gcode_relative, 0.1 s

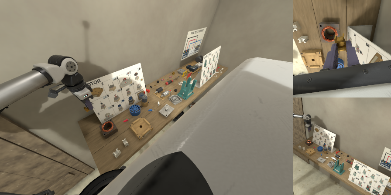R 680 -52 224, 0 0 -100, 98 19 0, 19. Base. Camera 232 -54 608, 54 -48 -69, -66 -75 0

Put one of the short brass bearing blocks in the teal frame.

G91 G1 X0.0 Y0.0 Z0.0 A0.0 B0.0 C0.0 S10.3
M100 (base) 0.0 -13.8 0.0
